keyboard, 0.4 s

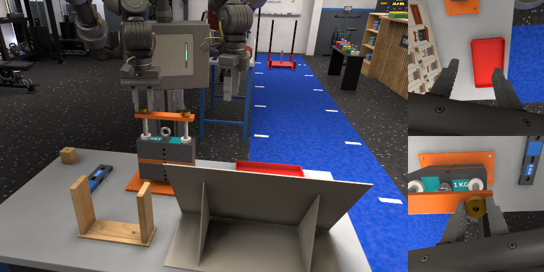R -180 312 832, 0 100 0, -100 0 -3, 29. L 85 267 834, 0 100 0, 44 0 90, 50. Base. Camera 591, 1 44 90, 100 -1 0

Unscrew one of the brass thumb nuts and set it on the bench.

R> e44 z11
